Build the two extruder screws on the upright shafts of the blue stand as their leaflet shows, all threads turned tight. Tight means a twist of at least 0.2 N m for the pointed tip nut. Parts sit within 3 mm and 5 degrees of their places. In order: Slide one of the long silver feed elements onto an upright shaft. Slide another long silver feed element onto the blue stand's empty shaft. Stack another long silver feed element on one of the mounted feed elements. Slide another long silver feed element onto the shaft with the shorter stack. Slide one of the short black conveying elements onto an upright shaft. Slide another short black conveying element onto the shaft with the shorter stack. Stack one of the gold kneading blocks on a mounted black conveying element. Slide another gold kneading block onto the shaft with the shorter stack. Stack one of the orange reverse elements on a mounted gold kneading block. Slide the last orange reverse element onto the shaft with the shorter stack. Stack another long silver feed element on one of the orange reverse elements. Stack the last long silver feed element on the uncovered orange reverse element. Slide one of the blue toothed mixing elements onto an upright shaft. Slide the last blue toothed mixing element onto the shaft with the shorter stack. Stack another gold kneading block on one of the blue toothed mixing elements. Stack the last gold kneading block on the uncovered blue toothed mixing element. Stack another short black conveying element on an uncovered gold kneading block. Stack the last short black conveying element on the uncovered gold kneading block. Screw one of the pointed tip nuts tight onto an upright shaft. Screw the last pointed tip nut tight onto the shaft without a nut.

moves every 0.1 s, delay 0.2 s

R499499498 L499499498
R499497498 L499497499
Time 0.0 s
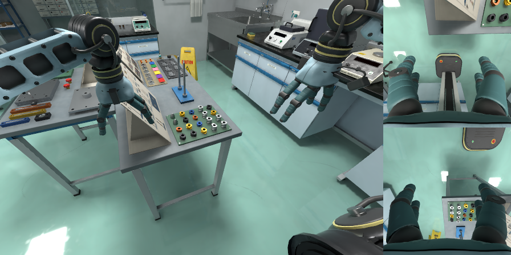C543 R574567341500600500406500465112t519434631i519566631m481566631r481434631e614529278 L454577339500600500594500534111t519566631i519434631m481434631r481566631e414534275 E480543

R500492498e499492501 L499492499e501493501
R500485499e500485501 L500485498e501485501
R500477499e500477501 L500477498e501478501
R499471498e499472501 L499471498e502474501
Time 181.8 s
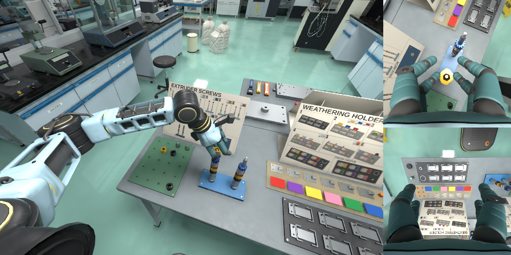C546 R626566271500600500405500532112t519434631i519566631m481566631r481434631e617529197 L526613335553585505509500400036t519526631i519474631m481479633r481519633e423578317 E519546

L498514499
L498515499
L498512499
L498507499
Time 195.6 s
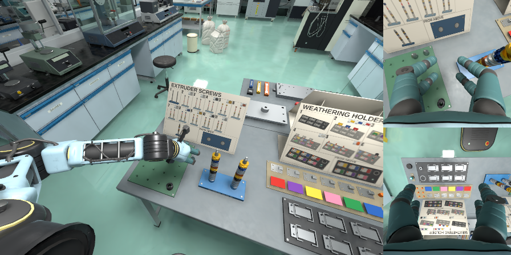C546 R626566272500600500405500532112t519434631i519566631m481566631r481434631e617529198 L497634348538577551580500440036t519527631i519474631m481474631r481526631e402583301 E519546

L468540543501477500500
L471534538501480501500
L477526530501485501500
L484516520501490500500
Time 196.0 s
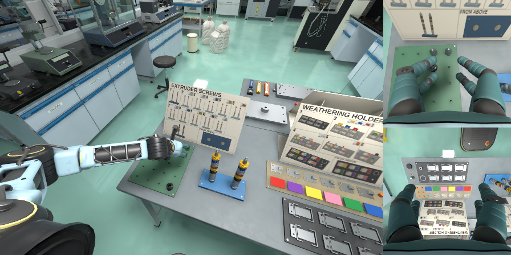C546 R626566272500600500405500532112t519434631i519566631m481566631r481434631e617529198 L485649364522577560594500466036t519527631i519474631m481474631r481526631e405588301 E519546

L491508511
L495503505
hold
hold
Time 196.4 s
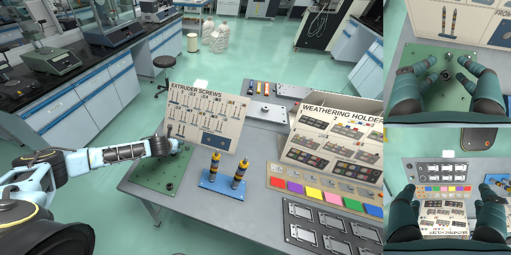C546 R626566272500600500405500532112t519434631i519566631m481566631r481434631e617529197 L478657373513577563598500480036t519527631i519474631m481474631r481526631e408591301 E519546

hold
hold
hold
L501499499
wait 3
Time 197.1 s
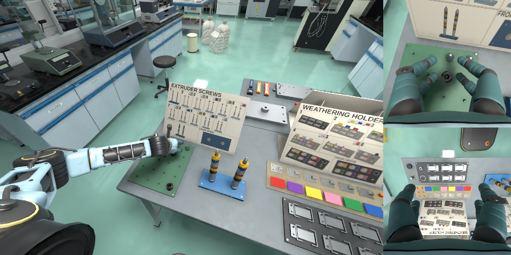C546 R626566272500600500405500532112t519434631i519566631m481566631r481434631e617529197 L478657374513576563598500480036t519527631i519474631m481474631r481526631e408592301 E519546

L499510499
L499519499e507512496
L500523499e509517493
L499520499500500500500e508518491
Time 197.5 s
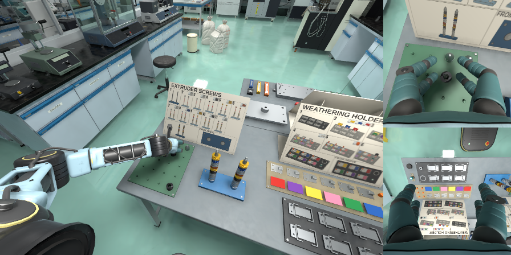C546 R626566272500600500405500532112t519434631i519566631m481566631r481434631e617529197 L478658374513576563598500480036t519527631i519474631m481474631r481526631e408592301 E519546

L499514499e506515492
L499508499e504510494
L499503499e503505497
hold
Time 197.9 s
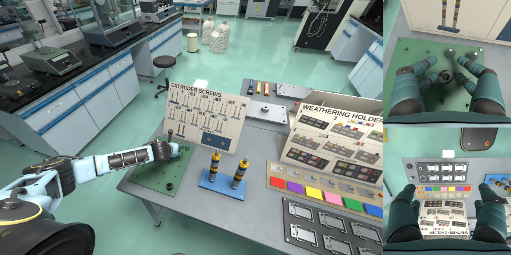C546 R626566272500600500405500532112t519434631i519566631m481566631r481434631e617529197 L478665373513577563598500480036t519527631i519474631m481474631r481526631e411598298 E519546

hold
hold
Lm500508500r500493500
hold
Lm500508500r500492500
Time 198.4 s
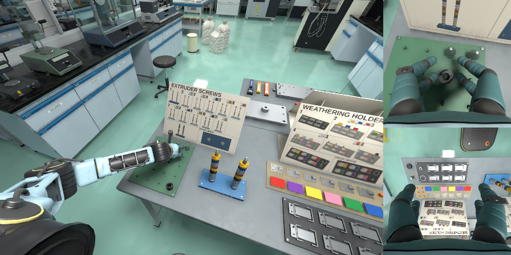C546 R626566272500600500405500532112t519434631i519566631m481566631r481434631e617529198 L478666373513577563598500480036t519527631i519474631m481474631r481526631e412599297 E519546

Lm500508500r500492500
Lm500508500r500493500
Lm500509499r500492500
Lm500510498r500491499
Lm500509498
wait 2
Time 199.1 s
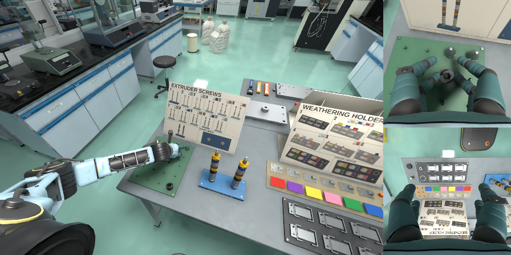C546 R626566272500600500405500532112t519434631i519566631m481566631r481434631e617529198 L478666374513577563598500480036t519527631i519474631m481479633r481521633e411599298 E519546

L499494500
L500486499
L503471497500502500500
L508459493500505500500
L519449485500510500500
L528445477500514500500e492483508
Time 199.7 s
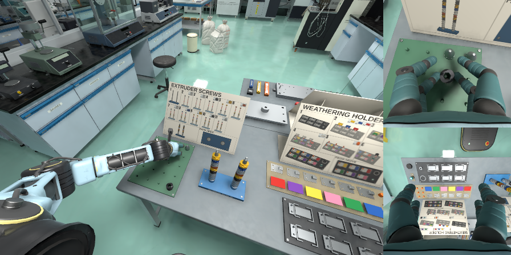C546 R626566272500600500405500532112t519434631i519566631m481566631r481434631e617529197 L478662373513577563598500480036t519527631i519474631m481479633r481521633e410597297 E519546

L536444471500517500500e496484510
L539446468500518500500
L541447467500518500500
L541447467500519500500
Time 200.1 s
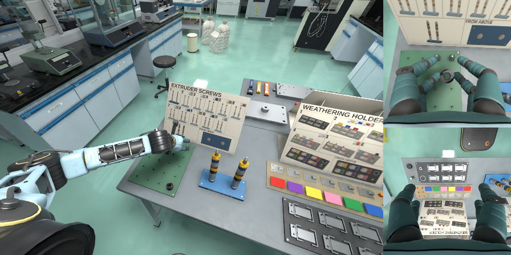C546 R626566272500600500405500532112t519434631i519566631m481566631r481434631e617529198 L488642366522576560594500465036t519527631i519474631m481480633r481521633e407592300 E519546

L541447467499519500500
L541447466499519500500e520492520
L542448465500518500500e526492522
L542453464500518499500
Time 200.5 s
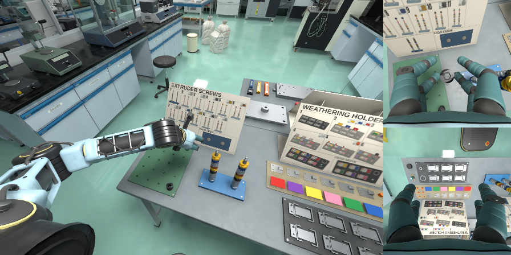C546 R626566272500600500405500532112t519434631i519566631m481566631r481434631e617529198 L503623354535577554583501445036t519527631i519474631m481480633r481521633e410589305 E519546

L539466467500516499500
L532480472500512500500
L522492480500507500500
L512498488
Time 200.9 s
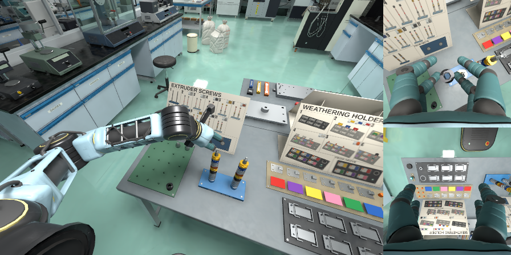C546 R626566272500600500405500532112t519434631i519566631m481566631r481434631e617529198 L518607342546577545569500428036t519527631i519474631m481480633r481521633e420587312 E519546

L504500494
hold
hold
hold
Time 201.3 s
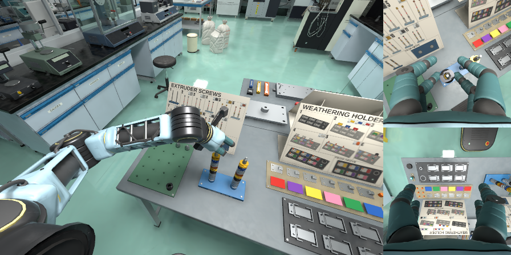C546 R626566272500600500405500532112t519434631i519566631m481566631r481434631e617529197 L524605336548577542565501424036t519527631i519474631m481480633r481521633e425588314 E519546

hold
L499502500499501500500
L499506500499502500500
L499509500500502500500
L499511500
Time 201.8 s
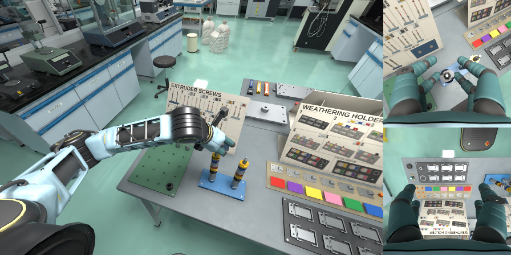C546 R626566272500600500405500532112t519434631i519566631m481566631r481434631e617529198 L525605336549577542565500424036t519527631i519474631m481480633r481521633e425588313 E519546

L499512499
L498512499
L498512499500494499500
L498512500500489499500
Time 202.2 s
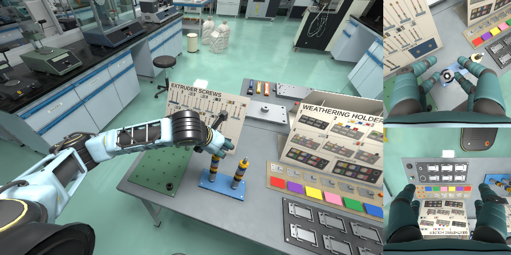C546 R626566272500600500405500532112t519434631i519566631m481566631r481434631e617529197 L525609337549577541563500422036t519527631i519474631m481480633r481521633e425590312 E519546

L499509499500490500500
L499506499e504501501
L499504499
L498504500
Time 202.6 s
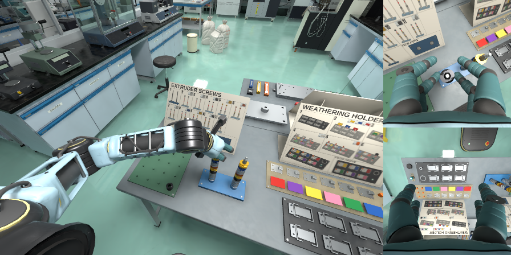C546 R626566272500600500405500532112t519434631i519566631m481566631r481434631e617529198 L525614337546577545570500429036t519527631i519474631m481480633r481521633e426592311 E519546

hold
hold
hold
hold
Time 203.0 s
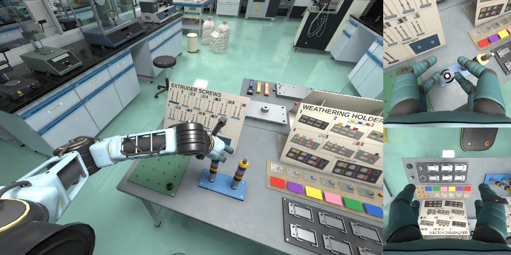C546 R626566272500600500405500532112t519434631i519566631m481566631r481434631e617529198 L525615337545577546571500430036t519527631i519474631m481480633r481521633e426592311 E519546

L499500499m500504499r500495499
L499499499m500499500r500499500
Lt500502500i500498500m500498500r500502500
Lt500505500i500495500m500496500r500504500
Lt500507500i500493500m500488498r500512498
Lt500502500i500497500m500489498
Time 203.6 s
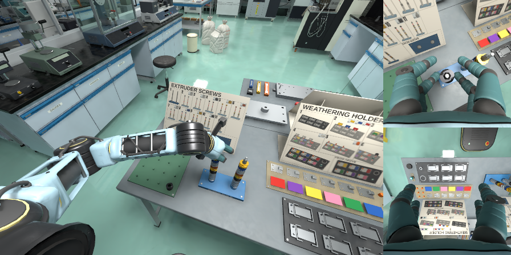C546 R626566272500600500405500532112t519434631i519566631m481566631r481434631e617529198 L525615337545577546571500430038t519528631i519473631m481478633r481523634e426592311 E519546

Lm500494498r500506498
L497499498t500495500i500505500m500504499r500496498
L489500489
L478502478t500494499i500509499m500510498r500489498
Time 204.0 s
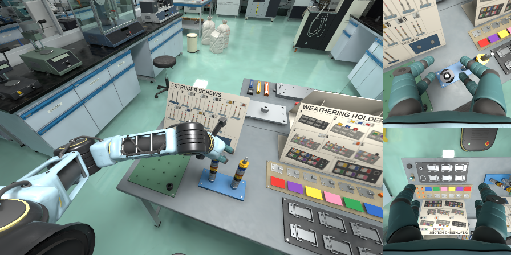C546 R626566272500600500405500532112t519434631i519566631m481566631r481434631e617529198 L525615337545577546571500430046t519531631i519469631m481468631r481532632e426592311 E519546

L467515470499496501500t500498500i500502500m500502500r500498500
L459529468498492502500t500493499i500511498m500511498r500489498
L454543476496489502500t500501501i500498501m500498501r500503501e462502474
L452551488495487503500e461497474
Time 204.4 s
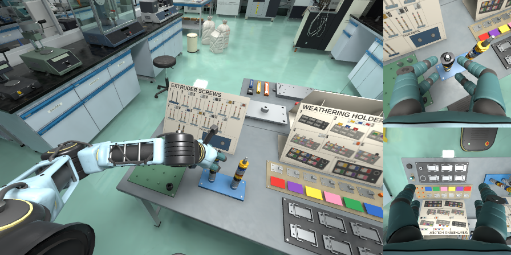C546 R626566272500600500405500532112t519434631i519566631m481566631r481434631e617529197 L516618329544577547573500432034t519526631i519475631m481475630r481524630e420593308 E519546

L450553500495487503500e463492475
L449553506496486503500e467489477
L448552509496486503500i500499500r500501500
L450550509496487504500
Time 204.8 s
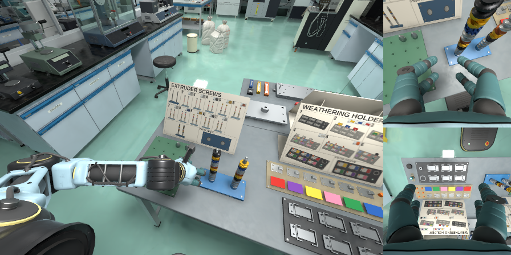C546 R626566272500600500405500532112t519434631i519566631m481566631r481434631e617528198 L499636326534581548583499444035t519526631i519474631m481475631r481526631e406592299 E519546

L457542508496489503500
L467532506497492502500
L479519503
L489510501500498501500
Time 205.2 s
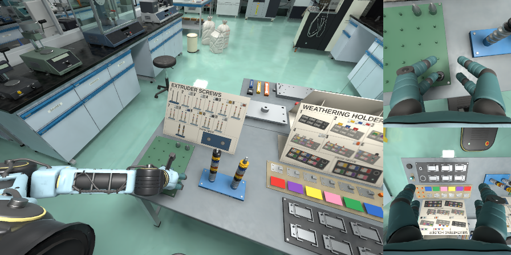C546 R626566272500600500405500532112t519434631i519566631m481566631r481434631e618529198 L482653329523584549591499458036t519526631i519474631m481474631r481527631e397588292 E519546

hold
hold
hold
L499510500
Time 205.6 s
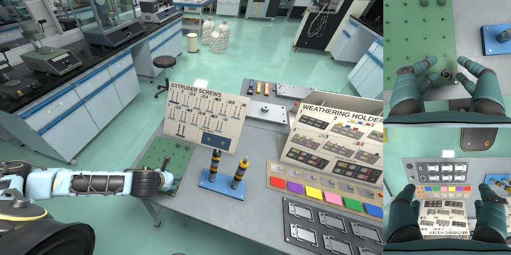C546 R626566272500600500405500532112t519434631i519566631m481566631r481434631e618528198 L478657330521585549592500460036t519526631i519474631m481474631r481527631e395587290 E519546

L498519500
L498523500
L499520499
L499514499
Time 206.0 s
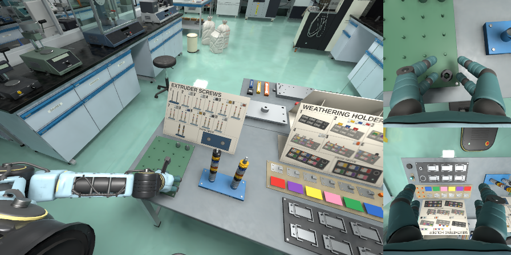C546 R626566272500600500405500532112t519434631i519566631m481566631r481434631e617528198 L478662330521585549592500460036t519526631i519474631m481474631r481527631e396589290 E519546

L499508499
hold
hold
L500500499
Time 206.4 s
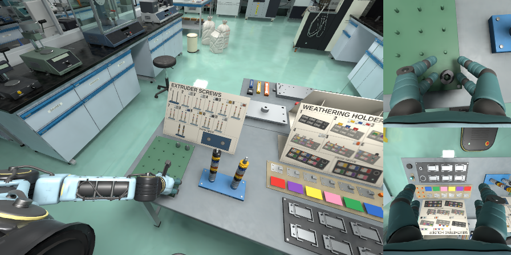C546 R626566272500600500405500532112t519434631i519566631m481566631r481434631e617528198 L478667330521585549592500460036t519526631i519474631m481474631r481527631e397591289 E519546

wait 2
Lm500508500r500492500
hold
Lm500508500r500492500
Lm500509500r500492500
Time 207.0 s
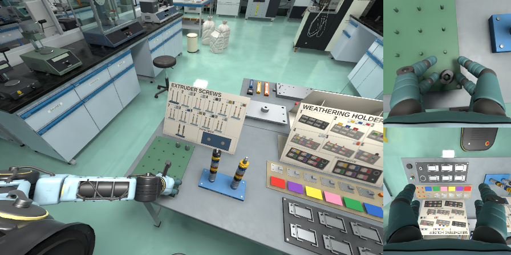C546 R626566272500600500405500532112t519434631i519566631m481566631r481434631e617528198 L478667330521585549592500460036t519526631i519474631m481477631r481523631e397591289 E519546

Lm500509499r500492500
Lm500510498r500491499
Lr500490498
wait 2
L499494500
L500485499
L504471499500502500500e496487507
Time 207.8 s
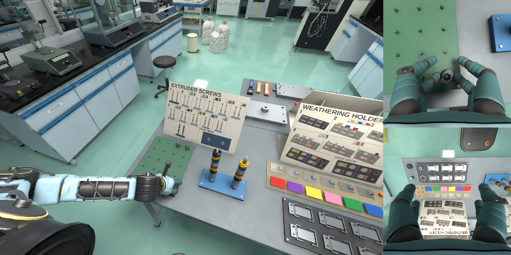C546 R626566272500600500405500532112t519434631i519566631m481566631r481434631e617528198 L478666330521585549592500460036t519526631i519474631m481480633r481520633e397591289 E519546

L510459497500505500500
L523450495500511500500
L535446492500517500500
L545445491500520500500
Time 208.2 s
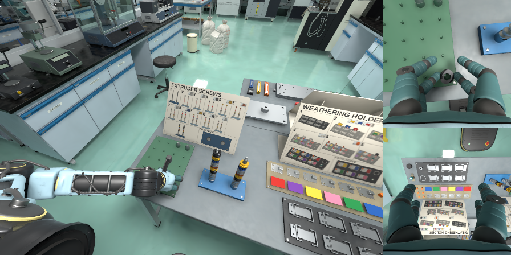C546 R626566272500600500405500532112t519434631i519566631m481566631r481434631e618529198 L480655329523585548590500457036t519526631i519474631m481480633r481521633e396588291 E519546

L548446490500521500500
L550447489500521499500e531505528
L550448488500521499500
L550448488500521500500
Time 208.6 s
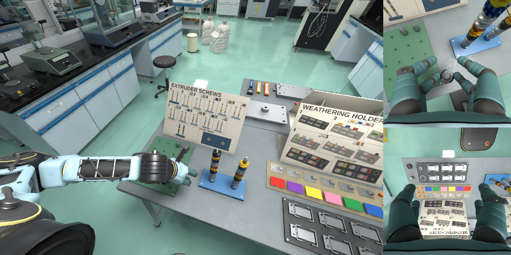C546 R626566272500600500405500532112t519434631i519566631m481566631r481434631e617529198 L497636326533585541577500436036t519526631i519474631m481480633r481521633e401588297 E519546

L551448489500521500500
L554451493500522500500
L557457497500522499500e557491529
L562467504499521499500e557488525
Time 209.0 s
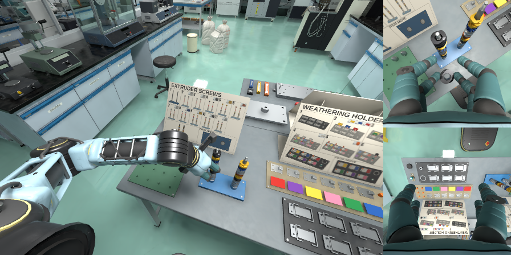C546 R626566272500600500405500532112t519434631i519566631m481566631r481434631e617529198 L516617322543585531557501418036t519526631i519474631m481480633r481521633e416589308 E519546

L563478511500520499500
L556488514500517499500
L544495514500514499500
L527499510
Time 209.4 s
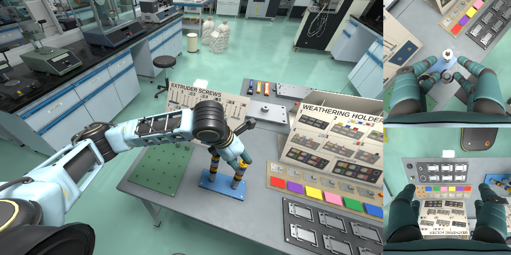C546 R626566272500600500405500532112t519434631i519566631m481566631r481434631e617528198 L539606324549586518534500406036t519526631i519474631m481480633r481521633e437585318 E519546

L514500506
L504500503501500498500
hold
hold
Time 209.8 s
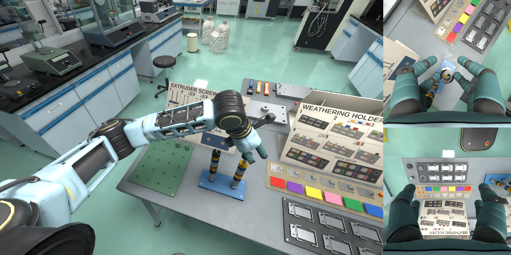C546 R626566271500600500405500532112t519434631i519566631m481566631r481434631e617528197 L549605327550585512524500403036t519526631i519474631m481480633r481521633e448583319 E519546

hold
hold
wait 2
L497500499
hold
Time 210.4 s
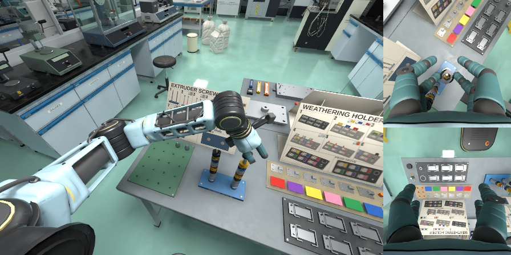C546 R626566272500600500405500532112t519434631i519566631m481566631r481434631e617529197 L549605327551585513525500403036t519526631i519474631m481480633r481521633e448584319 E519546

hold
hold
L500502500500501500500
L501505500
L500509500500501500500
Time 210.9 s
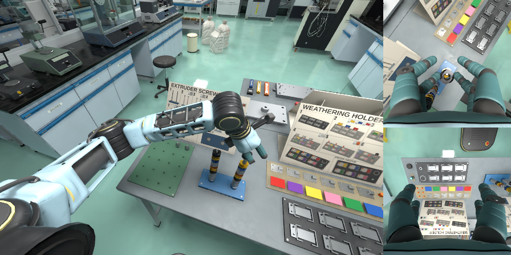C546 R626566272500600500405500532112t519434631i519566631m481566631r481434631e617529197 L549605327551585513525500403036t519526631i519474631m481480633r481521633e448584319 E519546

L499511499
L498512499
L498512500500499500500
L498512500500494500500
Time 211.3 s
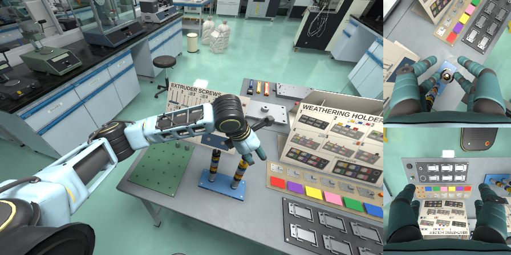C546 R626566272500600500405500532112t519434631i519566631m481566631r481434631e617529197 L549608327551585512523500403036t519526631i519474631m481480633r481521633e448585319 E519546

L498512500500489500500
L499509500500490500500
L499506500
L498504499
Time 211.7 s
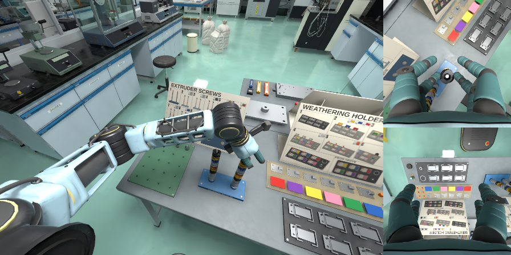C546 R626566272500600500405500532112t519434631i519566631m481566631r481434631e617529197 L549613328551585515530500404036t519526631i519474631m481480633r481521633e448587317 E519546

L498503499
L498502499
hold
hold
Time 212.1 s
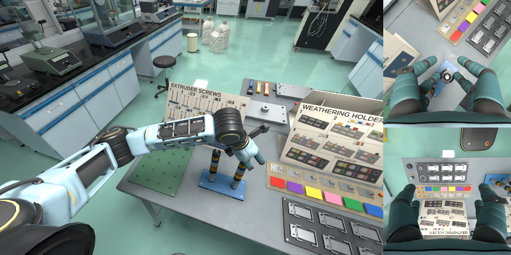C546 R626566272500600500405500532112t519434631i519566631m481566631r481434631e617529197 L549615328550585518534500406036t519526631i519474631m481480633r481521633e448588317 E519546

L498500499m500505499r500495499
L498499499m500499500r500501500
Lt500502500i500498500m500498500r500502500
Lt500505500i500495500m500496500r500504500
Lt500507500i500493500m500488499r500512499
Lt500502500i500497500m500490499r500510498
Lm500494499r500506498
L499497500t500495500i500505500m500503499r500496499
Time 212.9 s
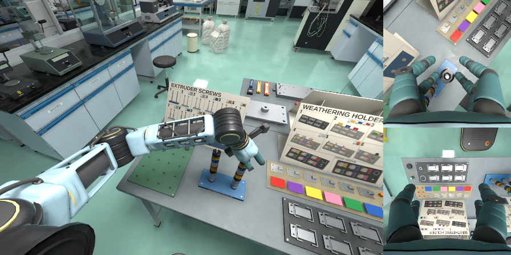C546 R626566272500600500405500532112t519434631i519566631m481566631r481434631e617529197 L549615328550585518534500406045t519531631i519470631m481474633r481526633e448588317 E519546

L495485500t500494499i500509498m500513497r500487497
L490473504t500497500i500504500m500504500r500496500
L480473521t500491498i500512497m500512497r500489497e486485507
L470483541t500500501i500499500m500497500r500503500
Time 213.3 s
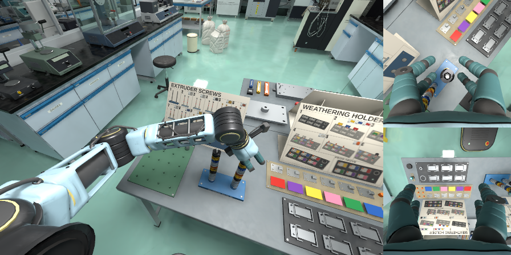C546 R626566272500600500405500532112t519434631i519566631m481566631r481434631e617529197 L549614328550585518534500406039t519528631i519472631m481473631r481527631e448588317 E519546

L465500555t500502500
L462515560i500495501m500494501r500505501
L460527557501497499500i500497501
L457534551502494498500
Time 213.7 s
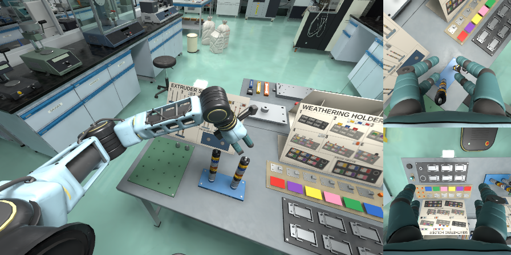C546 R626566272500600500405500532112t519434631i519566631m481566631r481434631e617529198 L540607340550585517534500406032t519525631i519476630m481476630r481524630e440584319 E519546

L454540543503491497500
L451544536503490497500e464510484
L449547531503490496500e466509483
L449548530502490496500
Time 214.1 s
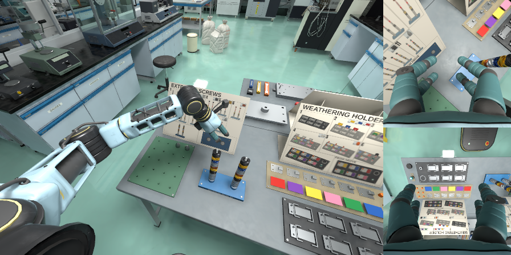C546 R626566271500600500405500532112t519434631i519566631m481566631r481434631e617529197 L525619360550584521539500408037t519527631i519473631m481474631r481526631e429587315 E519546

L449548529502490496500
L449548529502490497500
L449548529503490497500
L451547529503491497500
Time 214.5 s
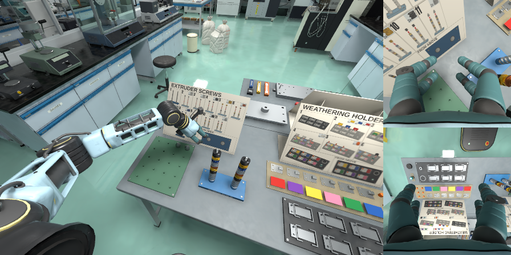C546 R626566271500600500405500532112t519434631i519566631m481566631r481434631e617529197 L507636372551581530550500414037t519527631i519473631m481474631r481526631e418590309 E519546

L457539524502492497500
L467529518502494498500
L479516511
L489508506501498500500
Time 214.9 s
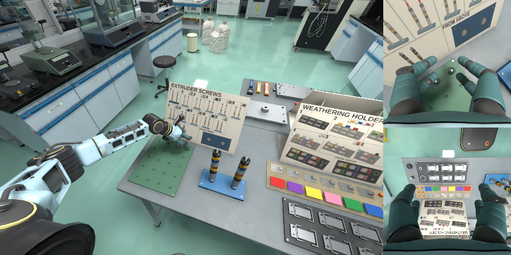C546 R626566272500600500405500532112t519434631i519566631m481566631r481434631e618529197 L490653383551578537559499420037t519527631i519473631m481474631r481526631e414593304 E519546

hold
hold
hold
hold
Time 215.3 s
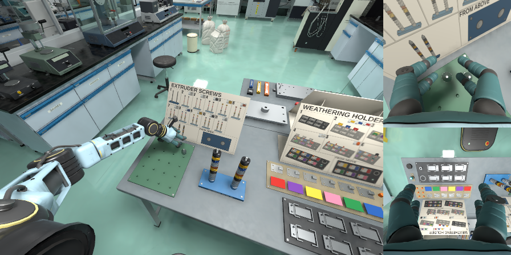C546 R626566271500600500405500532112t519434631i519566631m481566631r481434631e617529197 L484658386550577540562500422037t519527631i519473631m481474631r481526631e414594304 E519546

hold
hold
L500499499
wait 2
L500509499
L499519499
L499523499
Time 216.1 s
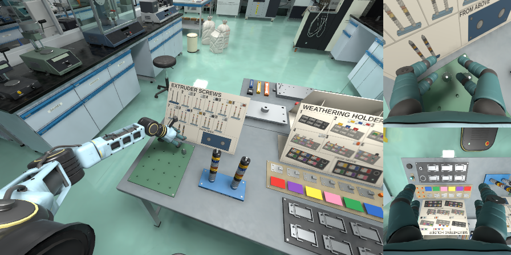C546 R626566271500600500405500532112t519434631i519566631m481566631r481434631e617529197 L484658386550577540562500422037t519527631i519473631m481474631r481526631e414594304 E519546

L499521499
L499514499e506503502
L499508499
L499502499
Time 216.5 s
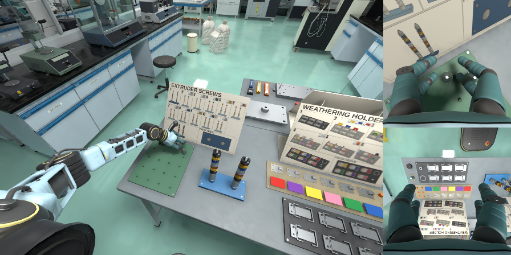C546 R626566271500600500405500532112t519434631i519566631m481566631r481434631e617529197 L484666386550577540562500422037t519527631i519473631m481474631r481526631e417597303 E519546

hold
hold
Lm500508500r500492500
Lr500493501
Lm500508500r500493500
